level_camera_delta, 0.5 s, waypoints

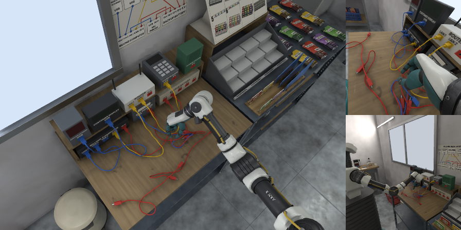R 54 1041 502, -2 93 -36, -100 1 7, 4, tips 15 33 124, 16 61 125, 7 44 74, -10 40 66, -21 39 59. Base. Camera 1967, 4 86 51, 100 -5 0

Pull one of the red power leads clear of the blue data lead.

R544524506509570496502t499499501i500501500m500500500r500500499l500501500 B500500500
